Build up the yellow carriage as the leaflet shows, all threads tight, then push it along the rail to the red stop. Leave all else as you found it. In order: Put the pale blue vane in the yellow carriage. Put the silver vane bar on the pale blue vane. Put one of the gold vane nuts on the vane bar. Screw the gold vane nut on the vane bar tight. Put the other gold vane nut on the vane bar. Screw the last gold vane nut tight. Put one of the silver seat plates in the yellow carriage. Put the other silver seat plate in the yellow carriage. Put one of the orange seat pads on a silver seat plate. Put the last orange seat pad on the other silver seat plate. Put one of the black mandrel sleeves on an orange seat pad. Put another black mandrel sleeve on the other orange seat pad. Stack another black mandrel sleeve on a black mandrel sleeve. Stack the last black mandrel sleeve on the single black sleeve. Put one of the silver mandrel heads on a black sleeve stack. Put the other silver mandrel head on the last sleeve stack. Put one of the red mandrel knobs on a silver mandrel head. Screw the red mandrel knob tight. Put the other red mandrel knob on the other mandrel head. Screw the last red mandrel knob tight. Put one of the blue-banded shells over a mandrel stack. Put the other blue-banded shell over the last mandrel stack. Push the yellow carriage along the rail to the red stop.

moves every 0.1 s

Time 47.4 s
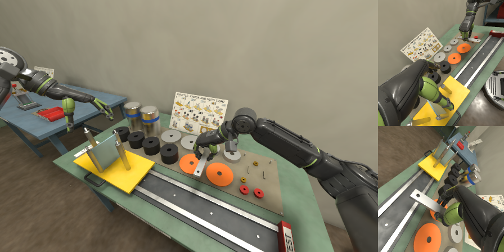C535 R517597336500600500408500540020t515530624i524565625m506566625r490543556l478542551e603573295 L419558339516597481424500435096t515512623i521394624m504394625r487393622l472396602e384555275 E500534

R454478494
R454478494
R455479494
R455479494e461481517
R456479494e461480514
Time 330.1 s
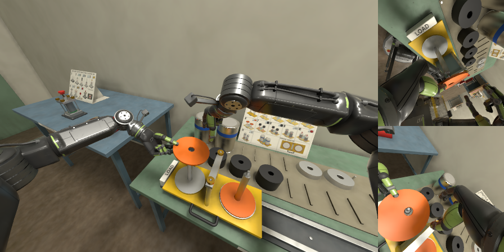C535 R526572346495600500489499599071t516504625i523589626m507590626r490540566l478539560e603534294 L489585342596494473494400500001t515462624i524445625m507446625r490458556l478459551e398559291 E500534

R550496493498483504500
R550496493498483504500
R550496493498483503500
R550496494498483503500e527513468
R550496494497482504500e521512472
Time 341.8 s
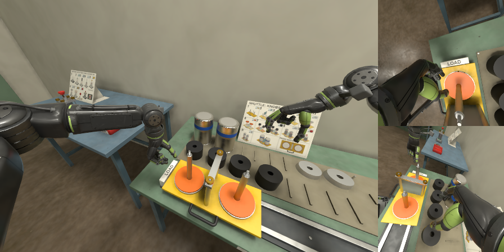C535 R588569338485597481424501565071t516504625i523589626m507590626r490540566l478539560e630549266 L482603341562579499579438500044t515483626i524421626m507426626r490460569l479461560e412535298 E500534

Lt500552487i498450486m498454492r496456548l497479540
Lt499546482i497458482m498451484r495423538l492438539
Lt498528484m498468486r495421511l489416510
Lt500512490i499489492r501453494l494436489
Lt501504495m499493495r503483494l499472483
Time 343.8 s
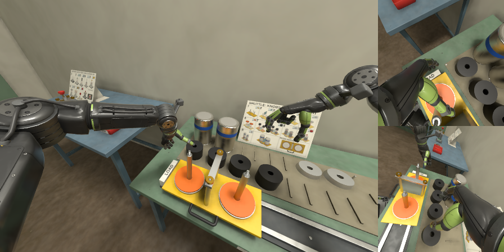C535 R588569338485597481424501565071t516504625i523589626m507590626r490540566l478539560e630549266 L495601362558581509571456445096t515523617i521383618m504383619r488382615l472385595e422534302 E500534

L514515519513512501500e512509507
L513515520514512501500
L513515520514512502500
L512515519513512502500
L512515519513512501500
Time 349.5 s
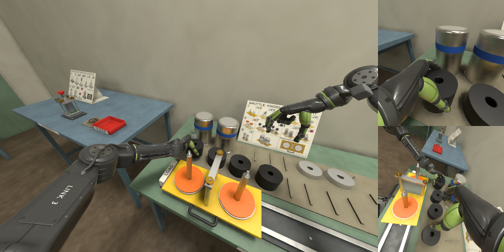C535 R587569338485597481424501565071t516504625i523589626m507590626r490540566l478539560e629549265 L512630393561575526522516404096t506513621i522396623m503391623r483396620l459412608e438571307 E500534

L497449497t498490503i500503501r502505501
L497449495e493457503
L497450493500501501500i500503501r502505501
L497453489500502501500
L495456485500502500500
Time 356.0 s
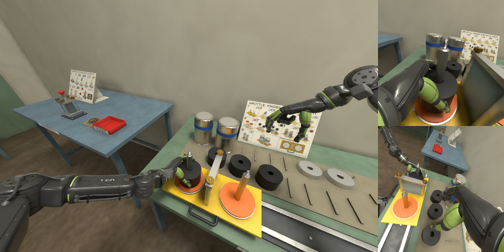C535 R588569338485597481424501565071t516504625i523589626m507590626r490540566l478539560e630549265 L505622341575565514498523403096t505514621i522399624m503391623r483396621l459411607e398579287 E500534

L500497498t500505498i500496500m500497498r500497500l501499500
Lt500507497i500494500m500495497r500497500l500495500
Lt504509495i500483492m501487491r502488495l505487496
Lt502507496i499487493m501488492r503489494l511474484
Lt507502499m501494497r503491495l508483490
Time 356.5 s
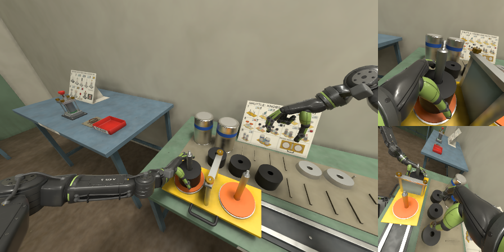C535 R588569338485597481424500565071t516504625i523589626m507590626r490540566l478539560e630549266 L505622341575564514498523403096t507525616i522385619m503379615r485385617l463396602e398578288 E500534

Lt505500501i499498499m501502503r503497498l506491494
Lm500506505l504497497
Lt503499499m500504503
Lt503499500
L498499499t503499500
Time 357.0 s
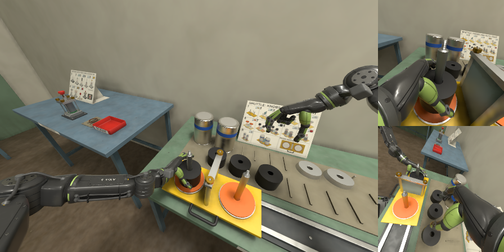C535 R588569338485597481424501565071t516504625i523589626m507590626r490540566l478539560e630549266 L505622341575565514498523403096t513523617i521383618m504382618r487382615l471385594e398578288 E500534

hold
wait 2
Rt499499500i500502499
Rt499490499i500513496m499507498r500499504l501499501
Rt500475494i499526491m499516496r498509529l501500515
Rt500466486i498535485m498533488r496543547l497521540
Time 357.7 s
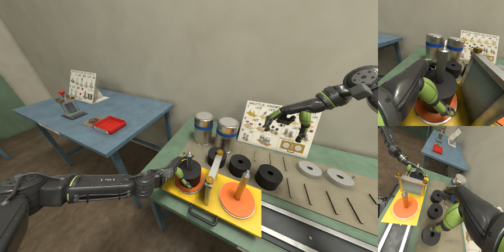C535 R588569338485597481424501565090t515494624i523601622m506596624r490539574l479538563e630549266 L504622341575565514498523403096t515523617i521383618m504382618r487382615l472385594e398578288 E500534

Rt501470484i498525488m498532486r494576538l490561540
Rt498483487i499516489r498581511l490584510
Rt500494493m499511492r502553493l491564489
Rt500498497r503520492l498532480
Rr501508495l501510490
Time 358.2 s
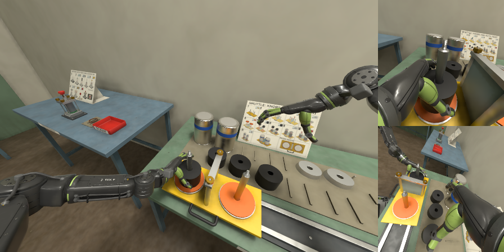C535 R588569338485597481424501565096t515464607i522629607m504629609r487627607l468621589e630549266 L505622341575565514498523403096t515523617i521383618m504382618r487382615l472385594e398578288 E500534

R500502499500502501500t500507507i500489510m500489510r500491508l504497503 L499494499
R502509500500504503500t500511509m500488510l503496505 L499484499
R505517500500508505500t500511509i500489509m500489509l502491509 L497474500
R507524501500511506500t500503502i499499500m500500499 L495466501500501501500e495470504
R509528501500513507500t500506503i499497500m500499499 L487466505501503503500e490459501
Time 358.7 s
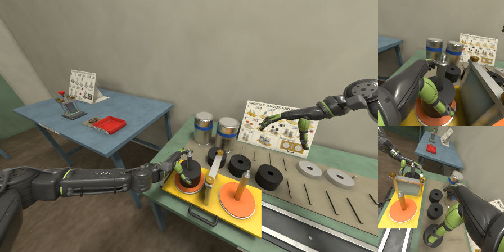C535 R590576339476596483431496573096t515475616i521618617m504619618r487618615l472614595e632552261 L504612341575565514497523403096t515523617i521383618m504382618r487382615l472385594e397570289 E500534

R510531502500514508500t500498498i500499501m500499501 L472471513501507506500e485454493
R510533502500515509500t500499499e505506489 L461477518500510509500e485447488
R509534502499516509500t500499500 L457478520500510509500e491438488
R510534501500516509500t500505502i500497501m500498500 L456479520501510509500e502432490
R511535500500515509500t500515506i500492503m500495501 L455480519501510510500
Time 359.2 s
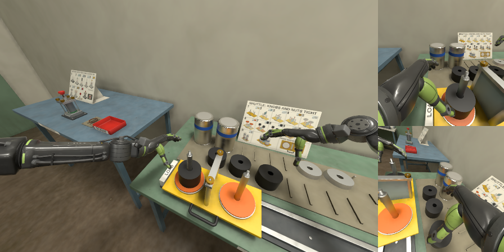C535 R595595340457590491456488589096t515476616i521617618m504618619r487618615l472612597e636557250 L485599349566575502478523405096t515523617i521383618m504382618r487382615l472385594e392540284 E500534

R510530501500514508500t500501500i500500499m499500500l499503497 L459478516501510509500
R507524501500511506500t500497499i500503499m500501500 L467483510501508507500e510466493
R505519500500509505500 L473487506500506506500e500488493
R503519500500509505500 L473489504500506506500e496496493
R505524501500511506500 L468486503500508508500e494497491
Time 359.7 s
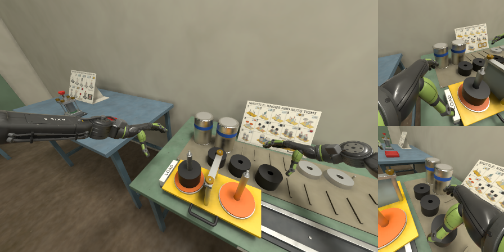C535 R598609342445584502478484596096t515477617i521617617m504617619r487618615l472612597e637559245 L467591355556583494461520410096t515523617i521383618m504382618r487382615l472385594e394524279 E500534

R508530501499513508500 L462481501501510509500e492498489
R509530500499513508500 L458479497501510509500e488501486
R508526500500512507500 L458479492501511509500e486505485
R505520500500509505500 L457480488500511510500e485509485
R503514500500507503500 L457480484500511510500e484512484
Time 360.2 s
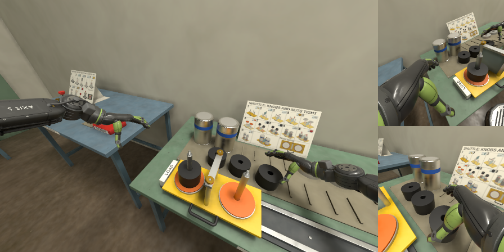C535 R602624343436576514502484599096t515477617i521617617m504617619r487618615l472612597e637562244 L444581352539591486441513420096t515523617i521383618m504382618r487382615l472385594e387525271 E500534

R501507500 L458479482501511509500e485513485
R500502499 L459479481501511509500e487514487
R500499499500500500500 L463482482501510508500e490513491
L469485484500509507500e494507493
L477487488500507506500e497502495
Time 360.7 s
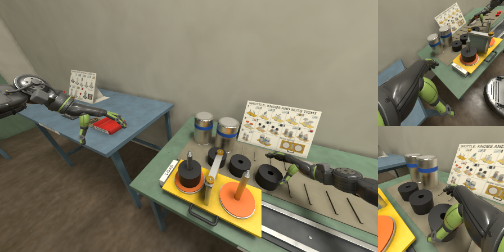C534 R603626343436575516505484599096t515477617i521617617m504617619r487618615l472612597e637563244 L422571342521596482427503432096t515523617i521383618m504382618r487382615l472385594e381532264 E500534

L484490492500505504500e499499498
L491495495500503502500
L497497498
L500498498500501500500
hold
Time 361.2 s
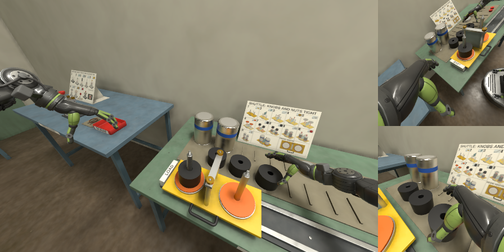C535 R603626343436575516505484599096t515477617i521617617m504617619r487618615l472612597e637563244 L417569340516597481424500436096t515523617i521383618m504382618r487382615l472385594e380532263 E500534

L500499499
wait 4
L501499499
hold
hold
hold
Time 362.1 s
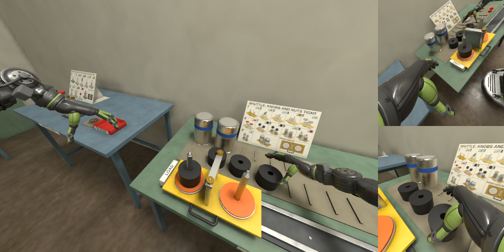C535 R603626343436575516505484599096t515477617i521617617m504617619r487618615l472613596e637563244 L417569340516597481423500436096t515523617i521383618m504382618r487382615l472385594e380532263 E500534

R500508499
R500518499500500501500
R500524499
R501525499
R501523499
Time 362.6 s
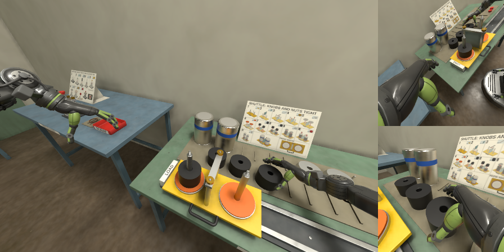C535 R603637343435575516505484599096t515477617i521617617m504617619r487618615l472613596e635570246 L417569340516597481423500436096t515523617i521383618m504382618r487382615l472385594e380532263 E500534

R500519499
R499511499
R500503499
hold
R499499499
hold
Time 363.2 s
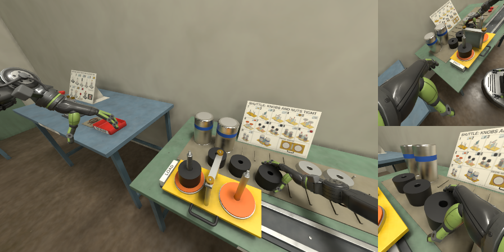C534 R603641343435575516505484599096t515477617i521617617m504617619r487618615l472613596e634574247 L417569340516597481423500436096t515523617i521383618m504382618r487382615l472385594e380532263 E500534

hold
Rt492500501i500496503m500496504r499496503l498497503
Rt493508504i500490504m500490503r499489504l499493505
Rt493515506i501490504m499489502r498489504l497491506
Rt497514504i501496502m500496503r498489503l497491506
Rt500517504i500496502m500496503r499489503l497491505
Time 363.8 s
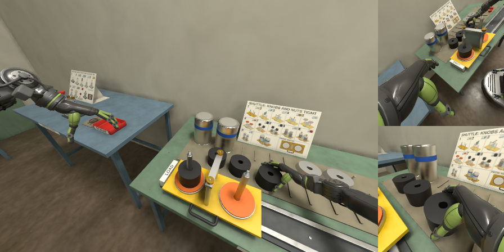C534 R603641343435575516505484599096t507484621i522612620m504611621r486607619l470601604e634574247 L417569340516597481423500436096t515523617i521383618m504382618r487382615l472385594e380532263 E500534

Rt500523505i499489503m500490502r500489502l497490505
Rt501525504i499489503m500491500r500489502l498490504
Rt501524504m500492501r500489502l498490504
Rl498490503
Rr500489502l498490503
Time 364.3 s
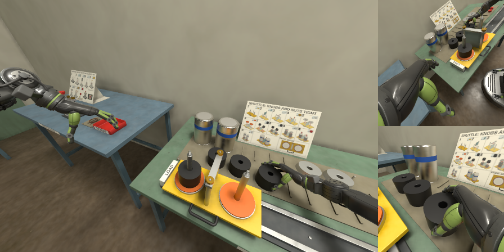C534 R603641343436575517505483598096t509491623i522611620m504610623r485605620l464591609e634574247 L417569340516597481423500436096t515523617i521383618m504382618r487382615l472385594e380532263 E500534

Rt498520503m500493501l499490503
hold
R500498498
R500489498e502496496
R500477498e503493492
R500463499e505484491
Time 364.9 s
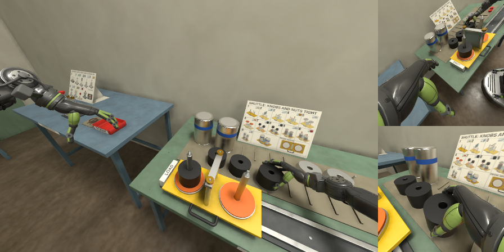C535 R603636343435575516505484599096t509489622i521610621m503609623r483603621l461588610e635573244 L417569340516597481423500436096t515523617i521383618m504382618r487382615l472385594e380532262 E500534

R501451499e506477491
R499446499
R496445500500499500500
R490448502500497500500
R484452503500495500500
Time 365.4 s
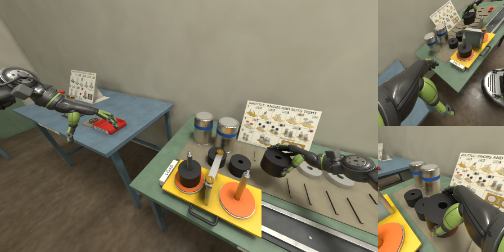C535 R600609344435575513502484599096t509488622i521610621m503609623r483603621l461588610e637562240 L417569340516597481423500436096t515523617i521383618m504382618r487382615l472385594e380532263 E500534

R476456504500493500500
R469459505500491500500
R464462504500489500500
R462465501500489500500
R463468493500489500500
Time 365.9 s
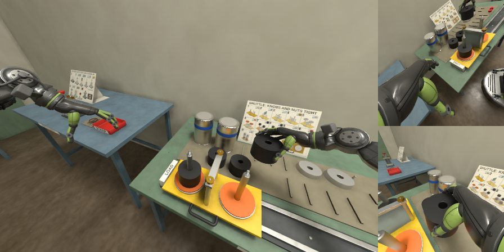C535 R582590345434575500484485598096t509489622i521610621m503609623r483603621l461588610e636564247 L417569340516597481423500436096t515523617i521383618m504382618r487382615l472385594e380531262 E500534

R465470485501489500500
R468472476501490500500
R471474468500491500500
R473474463500492500500
R473475461500491500500
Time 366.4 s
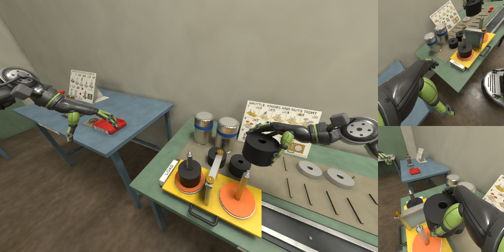C535 R566576329435575489467485593096t509488622i521610621m503609623r483603621l461588610e637561246 L417569340516597481423500436096t515523617i521383618m504382618r487382615l472385594e380532262 E500534

R473476461500491501500
R475479463500492500500
R480488471500494500500
R487499480499495500500
R494508489
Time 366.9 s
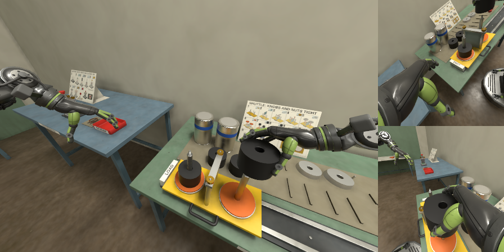C534 R555571313437575481456486589096t509488622i521610621m503609623r483603621l461588610e638557241 L417569340516597481423500436096t515523617i521383618m504382618r487382615l472385594e381532263 E500534

R498511496
R500507499
R500501499
R500498499501500500500
hold
